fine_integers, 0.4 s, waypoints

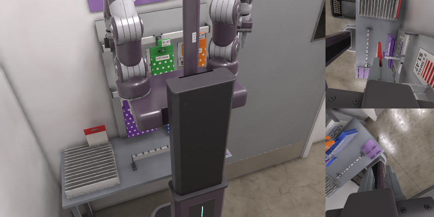R 244 -375 616, 0 -1 -100, -50 -87 1, 26. L 304 213 619, 1 8 -100, 100 -6 1, 4. Base. Camera -817 309 1184, 77 -20 -61, -30 -95 -6
24362,-37539,61583,30289,-8086,69,2554,30393,21336,61941,-22498,-21186,-942,430,0,0,0

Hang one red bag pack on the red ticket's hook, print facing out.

24409,-37493,61588,30292,-8089,78,2554,30282,20708,62536,-21823,-21910,-800,0,0,-3,0
